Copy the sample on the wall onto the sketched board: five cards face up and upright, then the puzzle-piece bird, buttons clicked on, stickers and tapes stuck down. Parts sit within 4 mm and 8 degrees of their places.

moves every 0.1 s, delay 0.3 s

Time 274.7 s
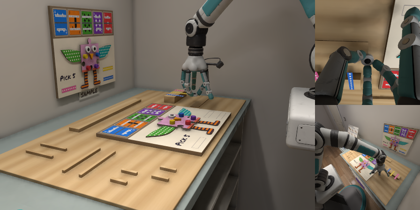C515 R533566531500600501408500460021t500482646i597469642m511515647r489515646l410471645e586443468

R475500447499454500500
R475499448499454500500
R475499448499455501500
R476499449499455501500
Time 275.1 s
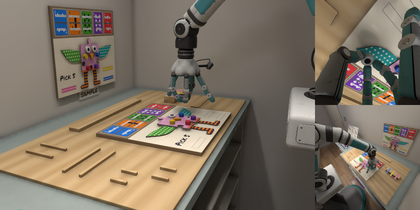C515 R522566507501600501456501410021t500482646i597469642m511515647r489515646l410471645e584440458

R478501453499459500500
R481503460499465500500t500509496m496492496r504494497
R489508475499478501500
R496512490499490501500
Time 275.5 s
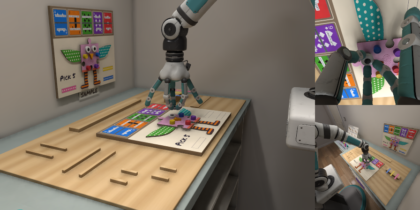C515 R511566484501600501522500402021t500482646i597469642m511515647r489515646l410471645e581439450

R500508498
hold
hold
hold
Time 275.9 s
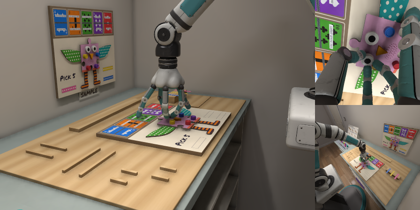C515 R507570477500600500543500410021t500481647i597469642m511515647r489515646l410471645e578440449

hold
R501500502
hold
hold
R502499501
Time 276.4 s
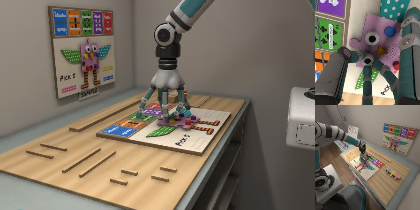C515 R507570477500600500543500409021t500481647i597469642m511515647r489515646l410471645e578440449

hold
hold
R501502500
R501505499
R501506499
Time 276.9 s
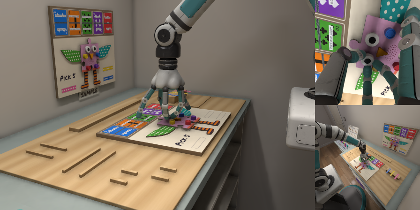C515 R507570478500600500542500409021t500481647i597469642m511515647r489515646l410471645e578440449

R501505500
hold
R501500500
hold
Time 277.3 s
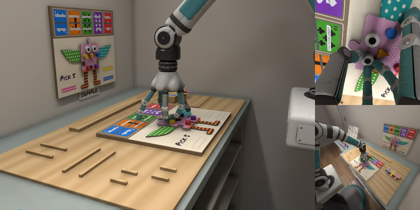C515 R507573477500600500542500409021t500481647i597469642m511515647r489515646l410471645e577441450

hold
Rt500506497i502499499m497494497r503495498
Rt500502499i501500500m499498499r501498499
Rt500499500m500501500r500501500
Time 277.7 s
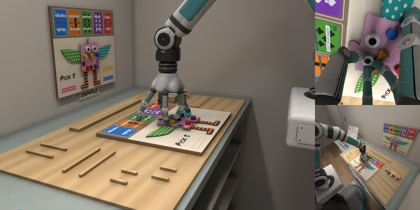C515 R507573477500600500542500409021t500481647i597469642m511515646r489515646l410471645e576441450

Ri499500501
Rt500499500m501501500r499501500
Rt500499500m501501500
R501500501t500496500i502500499m502503500r498502500l498500499
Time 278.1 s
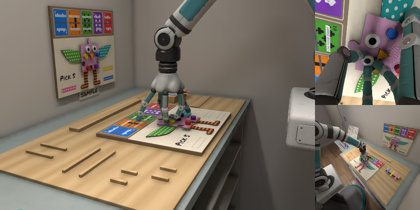C515 R507573477500600500542500409024t500480647i597469642m511516647r489516647l410471645e576441450

Rt500494500i506498496m504505500r497504500l491497495
Rt500493500i508497494m504505500r496505500l487496492
Rt500494500m504505500r496505500l487496492
Ri509497493l488496491
R501498500t500499500i510497491r499501500l488496490
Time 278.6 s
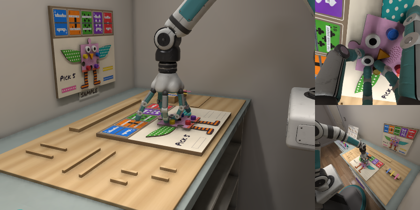C515 R507573478500600500542500409032t500475646i601467639m514519646r486519646l403469641e576441450

R501496500t500504499i508497493m498498499r502497499l493497494
R501488500t500509497i503499497m495494498r505494498l501500501
R501482501t500511495i498501502m494491496r506492496l506502505
R502487501t500498501i504499496m501501501r499501501l498499498
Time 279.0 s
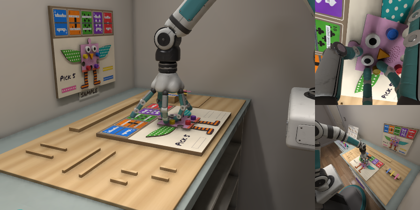C515 R507573477500600500542500409038t500473646i608465633m516522646r484521646l389464631e577441450

Ri506498494m502503502
R501499500i506498494m503504503
Ri503499498
Rl499500499
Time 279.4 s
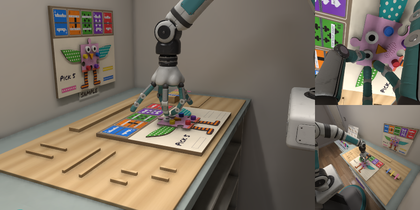C515 R507568478500600500542500409030t500477645i609465633m514519645r487518645l390464631e579439449

Ri504499496
R502499501t500502500i503499497m498497500r502498500
R505499501t500504500m497496500r503497500
R508498502501500501500m497496500
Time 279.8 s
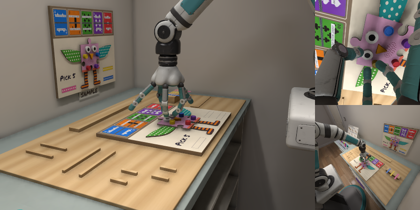C515 R507568477500600500542500409034t500475646i611464631m515520647r485520646l388463629e579439449

R509498502t500504500m497495499r503496500
R510499502500500500500t500504500m497495499r502496500
R510500503t500504500m497496500r502496500
R510500503t500504500m497497500r503496500
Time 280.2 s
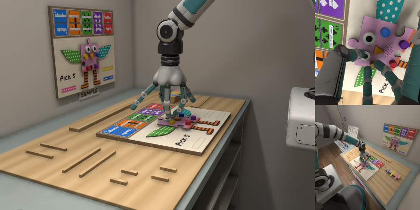C515 R510567478499600501542501409025t500479646i613463629m512516647r488517646l388463629e582438448

R510500502t500504500m497497500r503496500
R509500502t500504500m497496500r503496500
R508501502t500504500m497496500r503496500
R506503502t500504500m497496500r503496500
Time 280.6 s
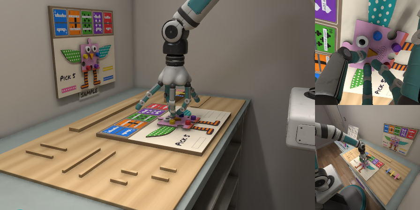C515 R514568479500600500543500409015t500484646i613463629m508512646r491512647l388463629e584437448

R504506501t500504501m497496500r504495500
R502509500t500504500m496495501r504495500
R501511500t500505500m495495501r505494501
R501509500t500505500
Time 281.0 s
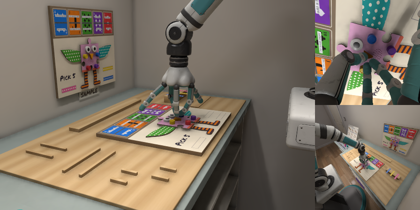C515 R516570480500600500542500409006t500489647i613463629m507508647r493508648l388463629e584437448

Rt500503499m497499501
R501504501t500506497i498501502m495497499r507495497l502501502
R501495501t500508495i494502505m494496498r508493496l505502504
R492490499r509493495l506502505
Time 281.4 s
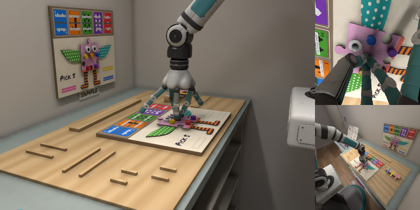C515 R516571479499600500542501409000t500491648i613463629m504502649r493504650l388463629e583438449

R476492495i494502505l506502505
R474500494i494502505l506502504
R487506497i494502505l506502504
R499509500i494502504m493497497l506502504
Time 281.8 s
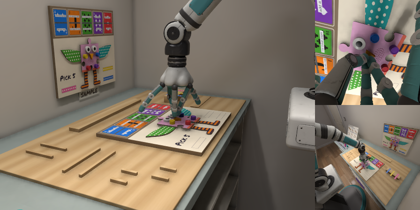C515 R511568478500600500542500409000t500490648i607465634m505501649r494502650l393465634e582439448

R502510501i494502504
R502510501t500506497i495502503m494499498r506498498l503501502
R502510501i497501502m495499498l502501502
R502504501i501500500r505499498l501500501
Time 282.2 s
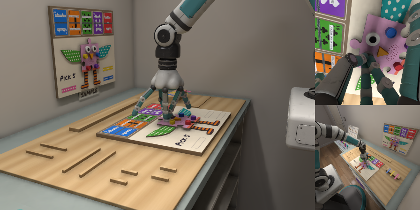C515 R507571478500600500543501409000t500490648i600468639m505500649r494501649l400467638e578440449

R502495501t500506496i502499498m495500498l499500500
R504490506i503499498m496500498
R508490514r505498498l498499499
R511495520t500506497
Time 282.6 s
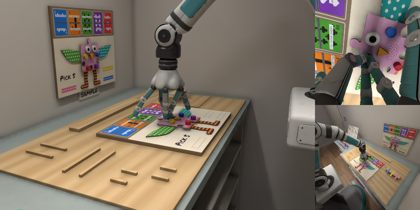C515 R507570478500600500543500409000t500489648i599468640m505500649r494501649l401468639e578440449

R512499522m497500499r504499498
R509503517t500506497
R504507508
R502509502t500505496
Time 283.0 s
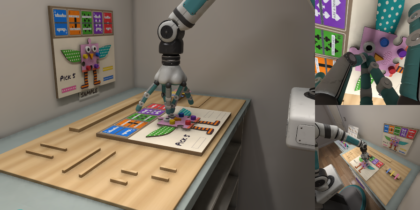C515 R511568485500600500543500409000t500489648i601467639m505499648r494501649l399467638e581439451

R501511500
R501509500t500505497m498500499r503499499
hold
R502503501
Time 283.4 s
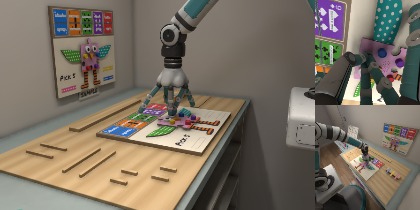C515 R511571487499600500543500409000t500488648i601467639m506498648r494499648l399467638e579440453

R502494501t500508496m496500499r504499499
R501489501t500510495i497501502m495499498r505498497l503501502
R501491500i496501503m495499498r506498497l504502503
Ri495501503m495499498r507497497l504502503
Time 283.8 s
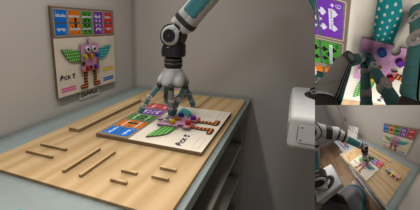C515 R512570487500600500543500409001t500488648i601467639m505498648r493500649l399467638e580440452

Rt500509496l504501502
Rm495498498r508497497
R502497504500503501500t500507497i501500499m496499499r506497498l499500499
R503493509500508502500t500499498i508498495m501506501r500504500l492497495
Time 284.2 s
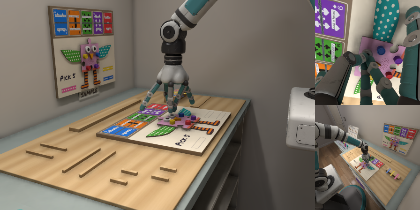C515 R512568487500600500542500409000t500489647i596469642m505499648r493501650l403469641e581439452

R507492521500519503500t500490499i513496491m507515499r494512498l487496491
R511495537500533506500t500488499i514496490m508516498r491516499l488496491
R514498548500542508500i510497491m509517500r493514496l490497491
R515498553500547509500m505509499r496510498
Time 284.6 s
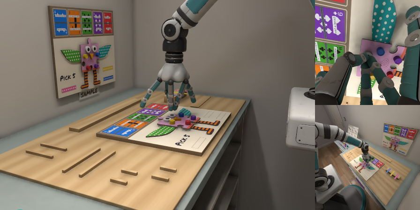C515 R513566492497600501528501404003t500487646i603467638m507504649r492503650l397467638e583439453

R515498554499548509500i503499497l496499497
R515498553497548510500
R515499553495547511500m499500500
R515498554494547512500
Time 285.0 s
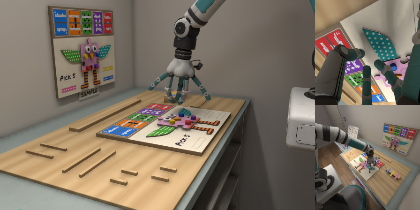C515 R518565515486599505460499408028t500478646i612464629m514518647r487517647l388464629e587439459

R515498553493547512500
R515498553492547513500
R515498553490546513500
R515498552489544514500
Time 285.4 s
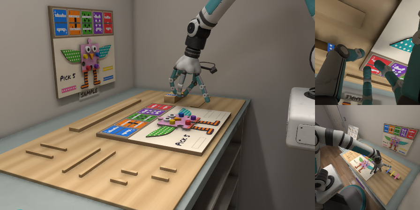C515 R524565539474596511411480459028t500477646i613464629m513518647r487517647l387463629e589442468

R513498544491538513500
R509498532494528509500
R505498518496516505500
R502499506499506502500
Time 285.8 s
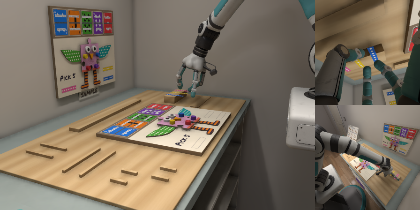C515 R530564561464592516412460526028t500477646i613464629m513518647r487517647l387463629e592446479

R501499500
R501499498500500500500
hold
hold
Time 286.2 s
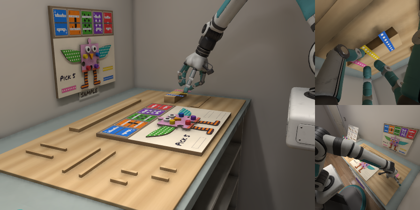C515 R531564566462591519419458540028t500477646i613464629m513518647r487517647l387463629e592447481

hold
hold
R500499498
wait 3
R501508499500499500500
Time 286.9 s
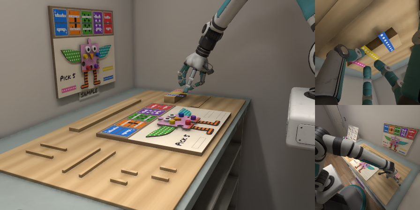C515 R531564566462591518419458540028t500477646i613464629m513518647r487517647l387463629e592447481

R501517499501498500500
R500519500501498500500
R497515501
R494508502500499500500
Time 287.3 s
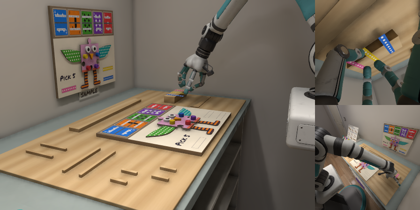C515 R531568566462591518418458539028t500477646i613464629m513518647r487517647l387463629e591449482

R492502503
R495500502
Rr500501500
hold
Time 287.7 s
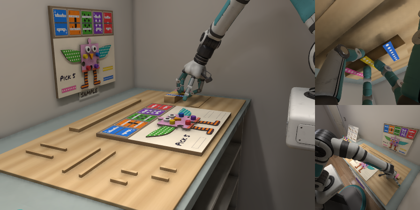C515 R529572567462591518417458537028t500477646i613464629m513518647r487517646l387463629e589452485

hold
R501499499t500503500m498497500r502497500
R502499499t500504500m497496500r503496500
R503498498t500504500m497495500
R503498498t500504500m496494499r503496500
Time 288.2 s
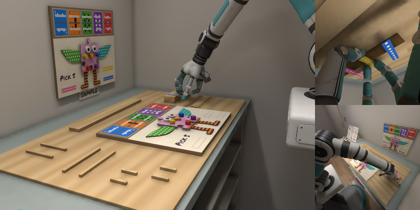C515 R528572567462591518417458537028t500478646i613464629m512518647r487518646l387463629e589452485

R503497498t500504500m497494499r503496500
R504497498t500504500m497494499r503496500
R504497498t500504500m497495500r503495500
R503497498t500505500m497496500r503495500
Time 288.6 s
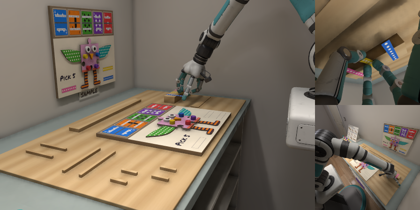C515 R529572567462591518417458537018t500483646i613464629m509514647r490514647l387463629e590451485

R503498499t500505500m497496499r504495499
R502499499t500505500m495494502r505494501
Rt500505500r505494501
R501499499t500505500
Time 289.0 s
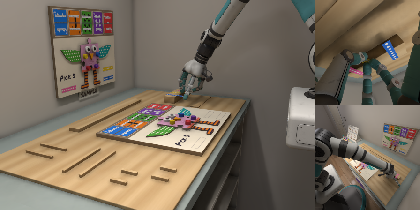C515 R530571566462591518417458537007t500488647i613464629m507508647r493509648l387463629e590450484

Rt500502498i499500501m495495496r505495496
Rt500505495i496501504m493493493r507493493l502501502
Rt500509493i494502505m491490491r509491491l506502505
Ri494502505l507502506
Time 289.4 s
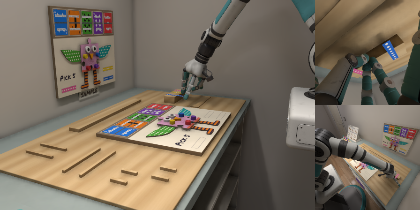C515 R531571566462591518417458537001t500492648i613464629m506506651r493506651l387463629e590450484

R500498500i494502505r509492493l506502505
R497493501t500507496i494502505l506502505
R494487502i494502505l506502505
R491482503i494502504l506502504
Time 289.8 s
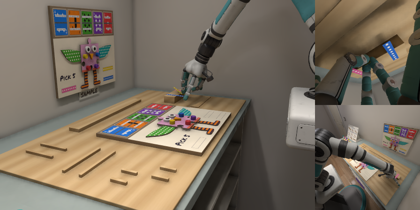C515 R531571566462591518417458537000t500493645i607465634m506504649r494505648l393465634e590450484

R489480504i494502504m491491493l505501503
R489479504
R489479505i495501503l505501503
R492478503
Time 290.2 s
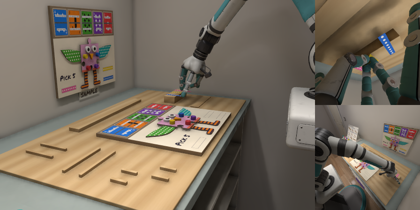C515 R527565568462591518417458537000t500493645i600468640m506504649r494505648l400468640e590449483

R497478499500498500500l505502503
R502483489500493499500
R507490478500486498500i498501501
R511495465500478497500
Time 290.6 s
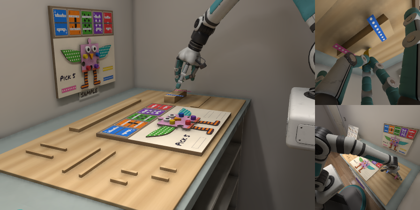C515 R523556569462591517417458537000t500493645i595469643m506504649r494505648l405469642e590448480

R514498455500472496500
R515499450500469495500
R515499448499468494500t500506497i498501501m490490493l502501501
R515499448499467495500
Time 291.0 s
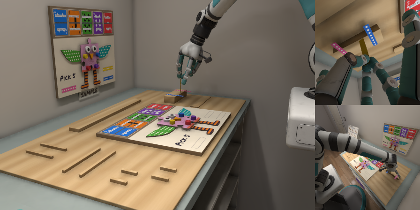C515 R526552558462592508409461514000t500493645i593470644m506504649r494505648l407470644e593443474

R516500449498467498500m491492494
R517500449497468501500m491492493l501500500
R516500449497468502500i499500500l501500500
R515499449496467503500l501500500
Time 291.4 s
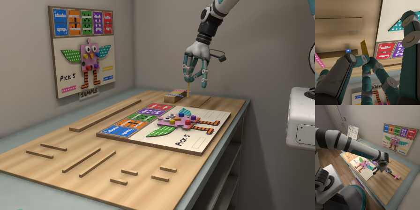C515 R533552534469595490411468469000t500493646i592470644m506504649r494505648l408470644e597438465

R515500450496468504500i499500500l502501501
R514502456496472503500i499500500
R511504465497478502500
R506509479498486502500
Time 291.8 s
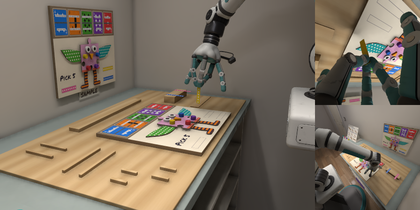C515 R540552511475593472437463432000t500493646i590471645m506504649r494505648l410471645e600435458

R503512491499494501500
R502508498
R501502500
hold
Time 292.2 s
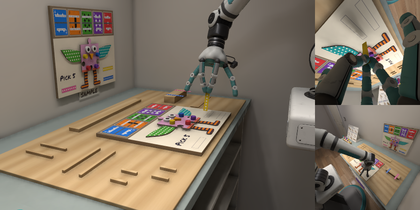C515 R544556498481591463460458418000t500493646i589471645m506504649r494505648l411471645e600435457

hold
hold
hold
R501500501
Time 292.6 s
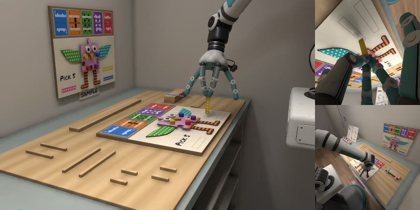C515 R544557498481591463461458418000t500493646i589471645m506504649r494505648l411471645e600435457

hold
hold
hold
R502505503499499500500t500505498m492493495r508493495
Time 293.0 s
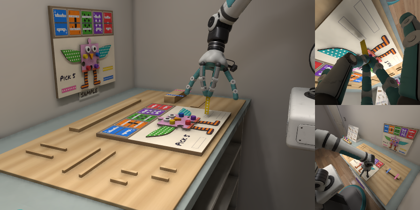C515 R544557498481591463460458418000t500493646i589471645m506504649r494505648l411471645e600435457

R504511507499499499500t500503498m493494495r507494495
R506513512m494495496r507495496l499499499
R507512514t500502499i502499499r506495496l497499498
R507512513502500499500i504499498m494496497l495498498
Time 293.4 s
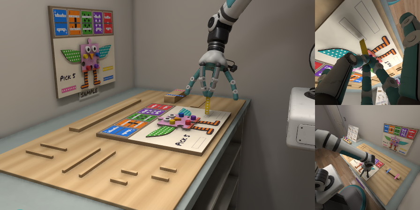C515 R544559499482591462461458418000t500493646i589471645m506504649r494505649l411471645e598436460

R507514511504500498500t500502499i506498497r506496497l494498497
R506515509506500497500i506498497l495498497
R504515506508500496500i505499497l496499497
R502515502511500495500i504499498m495496497r505496497l496499498
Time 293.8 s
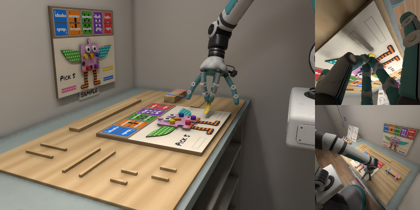C515 R547565505484591463460460418000t500492646i592470644m506505649r494505649l407470644e596438465

R501514499514500494500t500502499i503499498l496499498
R500511498515500493500i503499498
R500508497513500494500
R500508497509500496500i502499499r505497497l499499499
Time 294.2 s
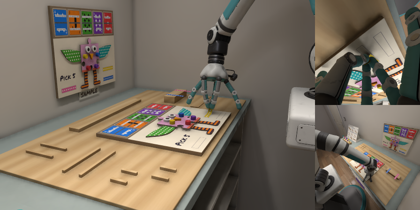C515 R548572508490597476458474413000t500492646i598468640m506504649r494505649l402468640e595438464

R500509499505500498500m495497497
R501510500l499499499
Rl499500499
hold
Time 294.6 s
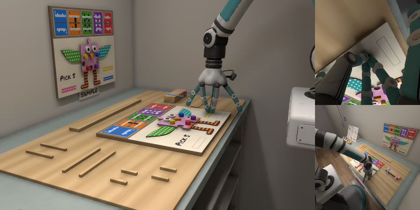C515 R548575507497600493457492410000t500490647i601467639m506503649r493504648l400467639e594437460

hold
R501508501504500498500t500502499m497499499r503499499
R501506501509500495500t500499500m500499500r500499500
R501506501512500494500m501501499r499501499
R502505502512500494500t500499500
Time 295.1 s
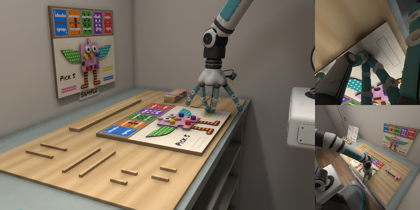C515 R548575507498600494457494410001t500490647i601467639m506504649r493504648l399467638e594437459

R502504502512500494500t500499500m501503499r499502499
R502502502511500495500t500498500m502503500r498503500
R502501501509500496500t500494500i501500499m504507501r496507501
R502500502507500497500t500491499i506498496m506512500r494512500l494498496
